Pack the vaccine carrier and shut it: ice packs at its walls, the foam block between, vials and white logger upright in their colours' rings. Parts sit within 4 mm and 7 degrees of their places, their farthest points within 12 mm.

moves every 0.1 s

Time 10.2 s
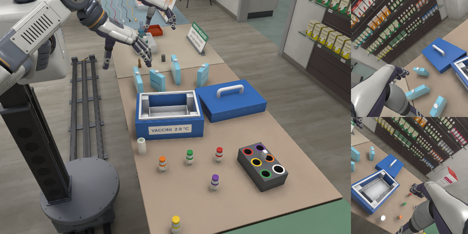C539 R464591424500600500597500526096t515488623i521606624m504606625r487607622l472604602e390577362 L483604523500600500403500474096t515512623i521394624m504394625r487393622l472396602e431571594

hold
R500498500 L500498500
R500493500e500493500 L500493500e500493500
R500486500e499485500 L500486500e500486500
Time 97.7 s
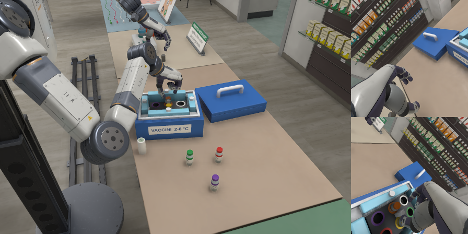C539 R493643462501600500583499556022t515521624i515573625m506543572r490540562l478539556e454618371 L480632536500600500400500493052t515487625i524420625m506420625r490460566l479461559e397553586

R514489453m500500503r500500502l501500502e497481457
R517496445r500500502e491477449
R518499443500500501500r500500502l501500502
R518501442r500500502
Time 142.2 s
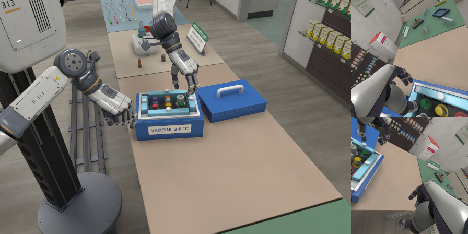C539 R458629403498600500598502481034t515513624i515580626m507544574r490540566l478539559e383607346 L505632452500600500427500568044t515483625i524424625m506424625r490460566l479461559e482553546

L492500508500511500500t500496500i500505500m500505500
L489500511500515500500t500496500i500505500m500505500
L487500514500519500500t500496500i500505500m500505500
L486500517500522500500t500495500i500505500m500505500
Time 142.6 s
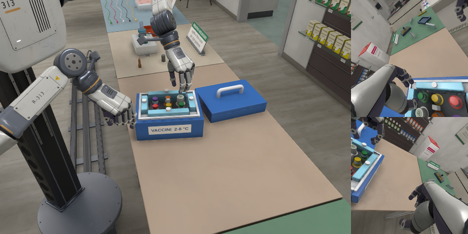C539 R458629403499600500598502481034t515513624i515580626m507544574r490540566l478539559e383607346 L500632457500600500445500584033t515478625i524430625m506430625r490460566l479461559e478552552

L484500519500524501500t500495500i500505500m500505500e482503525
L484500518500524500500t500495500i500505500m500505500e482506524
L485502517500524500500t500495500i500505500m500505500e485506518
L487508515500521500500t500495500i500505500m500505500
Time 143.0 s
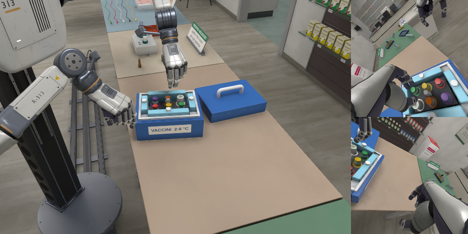C539 R458629403499600500598501481034t515513624i515580626m507544574r490540566l478539559e383606346 L494632464500600500476500597020t515472625i524437625m506437625r490460566l479461559e471554561

L489517512499517500500t500495500i500505500m500505500
L492527509500513500500t500495500i500505500m500505500
L494532507500510500500t500495500i500505500m500505500e503511496
L497527504t500494500i500505500m500505500e503510495
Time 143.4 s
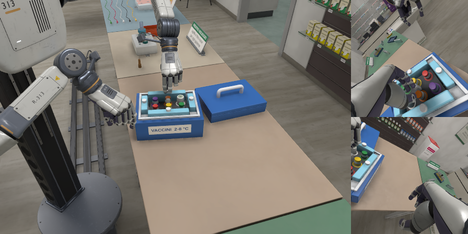C539 R458630403498600500598502481034t515513624i515580626m507544574r490540566l478539559e383607346 L491643468500600500493500600008t515466625i524443626m506443625r490460566l479461559e471557562

L499519502500502500500t500494500i500505500m500505500e503508496
L499513500t500494500i500506500m500505500
L499512500t500494500m500504500
L500509500t500495499i499503499m500503499
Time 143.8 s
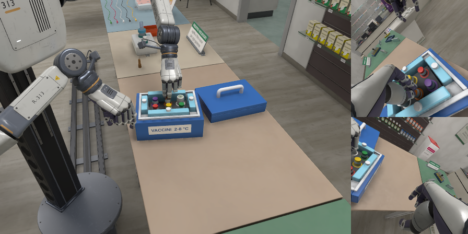C539 R457629403499600500598502481034t515513624i515580626m507544574r490540566l478539559e383607346 L491649468500600500494500600000t515460625i524449626m506449625r490460566l479461559e472560561

L500507500t501491497i498505498m499505498r500500498l500500498
L500506501r500500497
L500503501t501490496r500500497l500500497
L501495501t501489496i499505498m500503499r500500497
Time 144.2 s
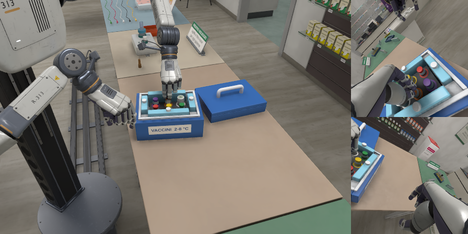C539 R457629403499600500598501481034t515513624i515581626m507544574r490540566l478539559e383607346 L490650468500600500494500600000t515458624i524449625m506451625r490460563l479461557e472560560

L501487499t502488496i499506498r500500497l501499498
L501483494m500504498r500500497l501499498
L500487487t501489496i498505498r500500497l501499498
L501493476t501490497r500500497l500500498
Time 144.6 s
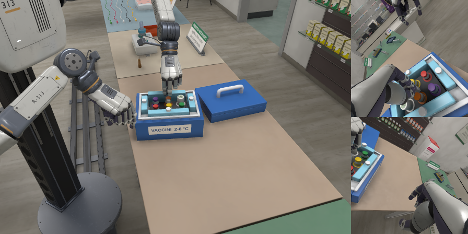C539 R457629403499600500598501481034t515513624i515581626m507544574r490540566l478539559e383607346 L491644465500600500494500600000t515457624i524450625m506450625r491460559l479460554e472559560

L502499469r500499498l500500498
L502505475l500499498
L501509485t501491496i499504498r499499499l500499499e512499483
L500511495500500500500t500497499i500501500m500501500r499499499e507500489
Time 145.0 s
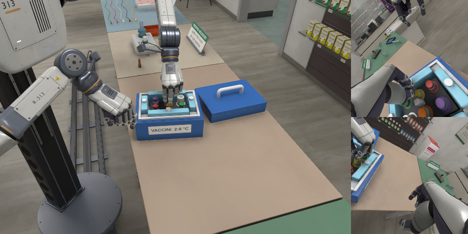C539 R458630403498600500598502481034t515513624i515581626m507544574r490540566l478539559e383607346 L491646455500600500494500600000t515457624i523450625m506450625r490459557l479459552e479559551

L500512499i500502500r500499501l500500501
L499511501m500502499r500500502l500501502
L500509501m500501499r500500503l500501503
Lt501494498m500502499r500500503l501501503
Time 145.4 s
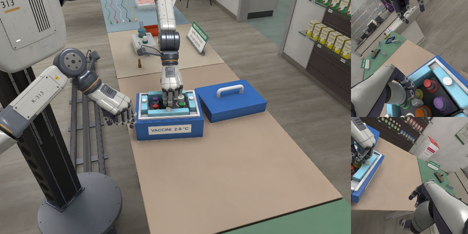C539 R457629403499600500598501481034t515513624i515581626m507544574r490540566l478539559e383606346 L491649455500600500494500600000t515458624i524450626m506450625r490459560l478460554e480560550

L501505501t501492497i499503498m500503498
L501498501
L503492501t501491497i499504498m500504498r500500499l500499499
L514488501t501489496i498506498m499505498r500500497l500500498
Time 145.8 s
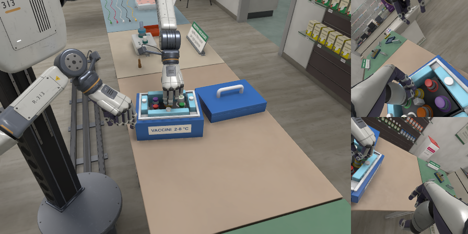C539 R458630403498600500598502481034t515513624i515581626m507544574r490540566l478539559e383607346 L492647456500600500494500600000t515457624i524450625m507450625r490459561l479460555e480560550

L524490503l500500498
L529496503r500499497l500499498
L527502502t501490497i499505498l500499498
L516508501
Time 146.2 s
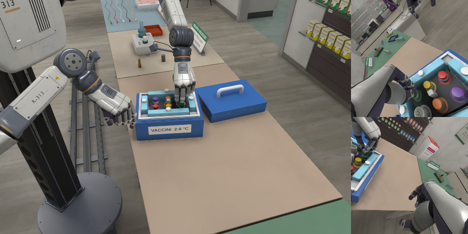C539 R458629403499600500598502481034t515513624i515581626m507544574r490540566l478539559e383606346 L503646457500600500494500600000t515457624i524450625m506450625r490458557l478459552e480560549

L506511500t501491497m500504498r499499499
L500511500t500498499i499501499m500501499
L499509500r500501502l500500502
L500507501t500495498i499502499m500502499r500501503l501501503
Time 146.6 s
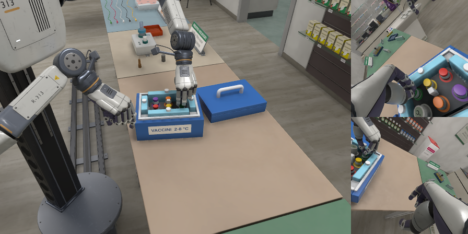C539 R457629403499600500598501481034t515513624i515580626m507544574r490540566l478539559e383606346 L504649456500600500494500600000t515457624i524449625m506450625r490458558l478459553e481561548

Lt501490496i498505498m500505498l501501502
Lt501488496i498506498r500499499l500500499
L500505500r500499497
Lt501489496l500499498
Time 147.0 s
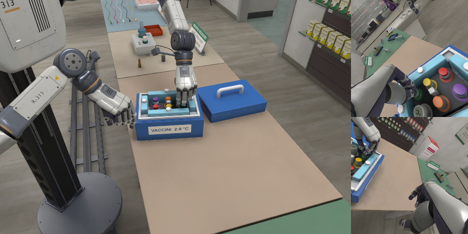C539 R457629403499600500598501481034t515513624i515580626m507544574r490540566l478539559e383606346 L504650457500600500494500600000t515457624i524449625m506450625r490458558l478459553e481562548

hold
Lt501497498i500500499m500498499r500501501l501500501
L500502500t500510500i501488501m500487500l500501502
L500501500t500519500i501482500m500484500r500501505l500501504
L500498500t500521501i500485500m500485501r500501504l500501503
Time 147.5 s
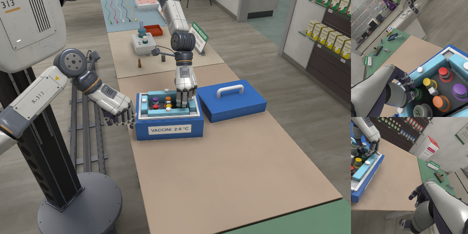C539 R458629403499600500598502481034t515513624i515581626m507544574r490540566l478539559e383606346 L504650457500600500494500600010t515465624i525439626m506441624r490459559l478460554e481562548

L500491500t500513500i499491499m500486501
L501484501t500504500i499496500r500500502l500500502
L508479506500499500500m500497500r500500502e496489508
L518479512500498500500m500501500r500500502
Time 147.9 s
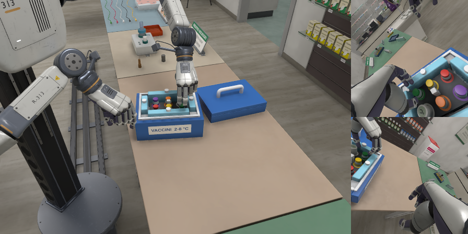C539 R458629403499600500598502481034t515513624i515581626m507544574r490540566l478539559e383607346 L505645457500600500494500600033t515477624i524430625m506427625r490459563l478460557e480559550

L532485521500496500500r500500502l501500501
L542495528500495500500m500501500r500500502l501500501
L548500532500494500500
L550501533500494500500l500501501
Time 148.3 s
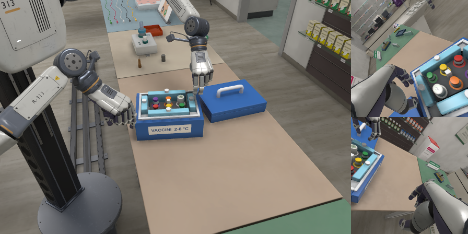C539 R458629403499600500598501481034t515513624i515581626m507544574r490540566l478539559e383607346 L521641468500600500487500599032t515477624i524430625m506429625r490459565l479460559e478560553

L551500534500493500500e502504497
L550500534501493500500e504502493
L551502534501493500500
L549506532500494500500
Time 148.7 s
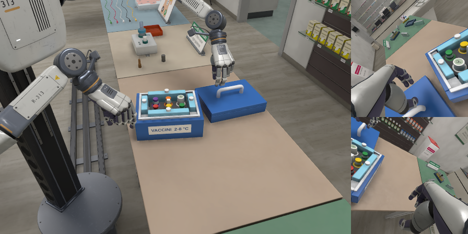C539 R458629403499600500598501481034t515513624i515581626m507544574r490540566l478539559e383606347 L542641482499600500477500597032t515477624i524430625m506429625r490459566l478461559e479562550

L542516528500495499500
L533523522501496499500
L520523514501497499500
L510516506
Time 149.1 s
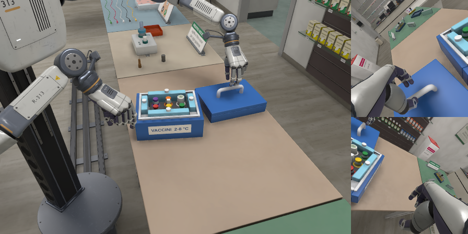C539 R458629403498600500598502481034t515513624i515580626m507544574r490540566l478539559e383606347 L557649491499600500472500596032t515477624i524430625m506429625r490459566l478461559e483570542

L503509502
hold
hold
L500500501
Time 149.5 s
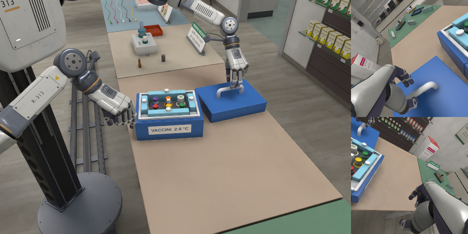C539 R458629403499600500598501481034t515513624i515581626m507544574r490540566l478539559e383606347 L557651492500600500471500596032t515477624i524430625m506429625r490459566l478461559e483571541

hold
hold
L500507501t500496500i500505500m500504500
L501513502500499501500
L501517501t500496500i500505500m500504500
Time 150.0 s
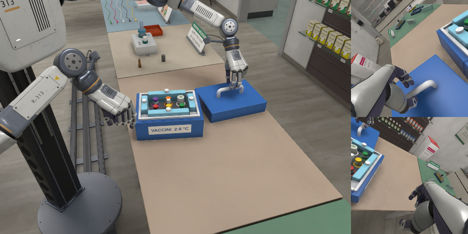C539 R457629403499600500598501481034t515513624i515580626m507544574r490540566l478539559e383606347 L557654492500600500471500596026t515474624i524433625m506432625r490459566l478461559e483573540

L501515500t500497500i500505500m500504500e502506493
L500510499t500497500i500505500m500504500
L500502500t500497500i500505500m500504500
Lt499497500i500506500m500504500
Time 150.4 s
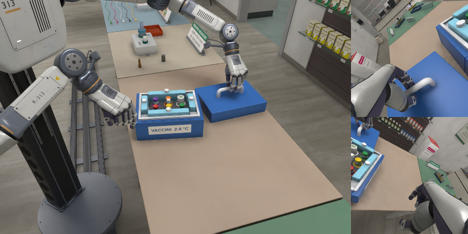C539 R458629403498600500598502481034t515513624i515580626m507544574r490540566l478539559e383607346 L558658492499600500470500596018t516470624i524439626m506437625r490459566l478461559e484575538

Lt499497500i500501499m500504500
Lt500497500i500500499m500505500
Lt500501500m500505500
Lt501495499i499505499m500502499
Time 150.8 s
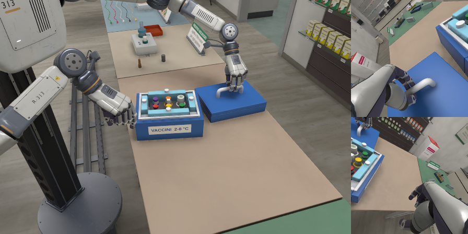C539 R458629403499600500598502481034t515513624i515580626m507544574r490540566l478539559e383607346 L558658492499600500470500596014t515469624i524439625m506440626r490459566l478461559e484575538

Lt501488496i499508498m500504497r500500497l501499498
L500501501t502482494i499510497m499506496
Lt501484495r500500497l501499497
L500496500m500507497r500500497
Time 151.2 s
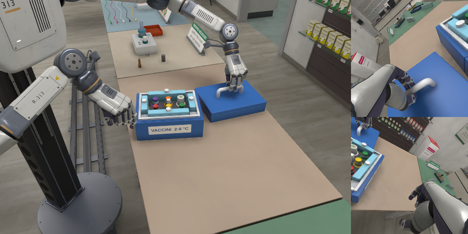C539 R458629403499600500598502481034t515513624i515581626m507544574r490540566l478539559e383607346 L558658492499600500470500595011t515467624i524441625m506441625r490459563l479460557e484575538

L500490500m500507497l500500498
L500477500i498509497r500500497l500500498
L500461499
L496447497499501499500t502484495r500499497l500499498
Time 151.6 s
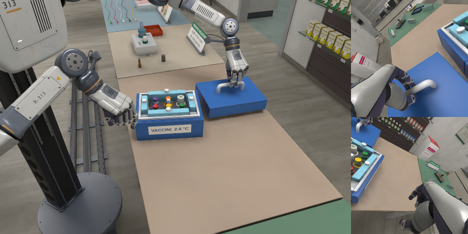C539 R458630403498600500598502481034t515513624i515581626m507544574r490540566l478539559e383607346 L558650492499600501470499596011t514467624i524442625m506440625r490459560l479460554e483570542

L491444495e493469521
L485446493500501500500r500499498l500499498
L478450489500502500500
L469457485500503500500r499499498l500499498
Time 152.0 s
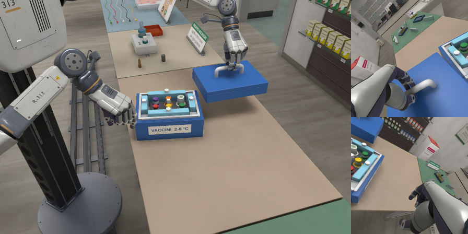C539 R458629403498600500598502481034t515513624i515581626m507544574r490540566l478539559e383606346 L552629490500600500472500596011t515467624i524442625m506440625r490458557l478459552e479559551

L461467481500504500500
L453479478500505501500
L447490475499505501500
Re501500500 L444496473499506501500e488496514
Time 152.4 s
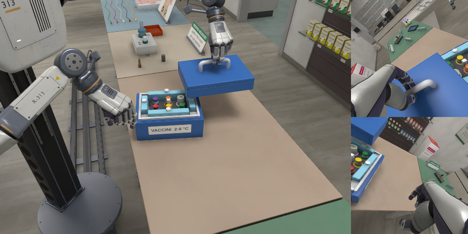C539 R458629403498600500598502481034t515513624i515581626m507544574r490540566l478539559e383606346 L533620481500600500478500598011t514467624i524442625m506440625r490458556l478458551e473556560

L441498472500506500500e490496511
L443497473500506500500e493497507
L444498474500506500500
L450497476499505500500
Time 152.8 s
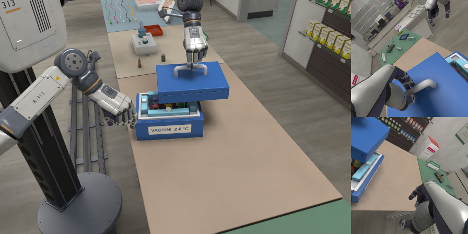C539 R458629403498600500598502481034t515513624i515580626m507544574r490540566l478539559e383606346 L510620470500600500487500599011t515467624i524442625m506440625r490458556l478458551e470554563

L457498479500504501500
L465498483500503501500
L473499488500503501500
L481505492t503484495i498509497r500499500
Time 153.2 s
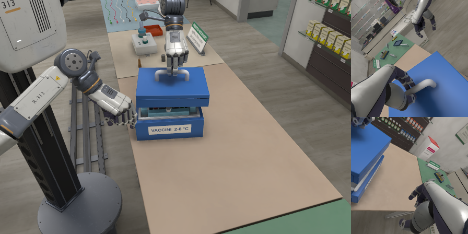C539 R458629403498600500598502481034t515513624i515581626m507544574r490540566l478539559e383606346 L494620463500600500492500600011t515467624i524442625m506440625r490458556l478458551e470555563

L489515495500501500500
L494521497
L498519499
L500513500
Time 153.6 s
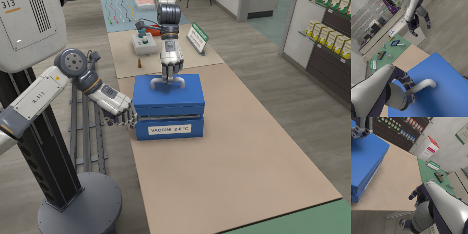C539 R458629403498600500598502481034t515513624i515580626m507544574r490540566l478539559e383606346 L491628461500600500493500600011t515467624i524442625m506440625r490457556l478458551e472556561

hold
hold
L499497500
hold
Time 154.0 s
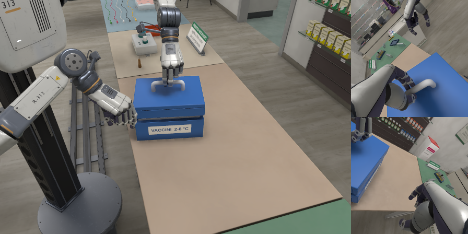C539 R458629403498600500598502481034t515513624i515580626m507544574r490540566l478539559e383606346 L491630461500600500493500600011t515467624i524442625m506440625r490457556l478458551e472557561

hold
L499499500500499500500e501498500
L498500500500497501500e501498500
L498502499e501499500
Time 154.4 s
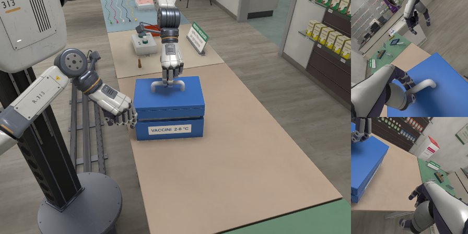C539 R458629403498600500598502481034t515513624i515581626m507544574r490540566l478539559e383606346 L491631461499600500491500600011t515467624i524442625m506440625r490457556l478458551e472556561

L499504500e502500498
L500505500
L500504500
hold
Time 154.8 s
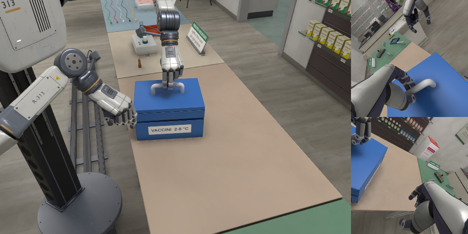C539 R458629403498600500598502481034t515513624i515580626m507544574r490540566l478539559e383606346 L491633461499600500490500599011t515467624i524442625m506441625r490457556l478458551e473557560

hold
L499503500t502488496i498507498m500505498
L499505500t501496499i499502499m500502499
L499509501t500501500i500499500m500499500
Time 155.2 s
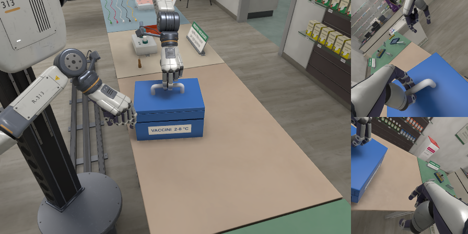C539 R457629403499600500598501481034t515513624i515580626m507544574r490540566l478539559e383606346 L491634461499600500490500599012t515468624i524441625m506441625r490457556l478458551e473557560

L499513502t500503500i501497500m500497500
L500516501t500505500i501495500m500495500
L501515500t500509500i500489500m500490500r500502503l500502503
L500514500r500503504l500501503
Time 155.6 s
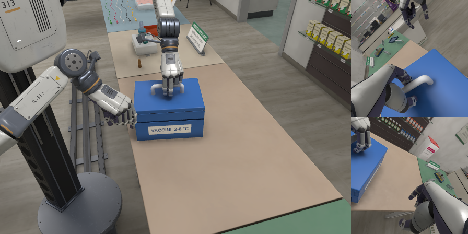C539 R458629403498600500598502481034t515513624i515581626m507544574r490540566l478539559e383606346 L491640461499600500490500599026t515474624i524433625m506433625r490458558l478459552e474558558

L499513500r500500505l501502506
L499513501t500503501i500496501m500497501r500500503l501500504
L500512502t501503501i500496501m500497501r500500502l500500503
L500511502t501503501i500495501r500500502l500500502
Lr500500502
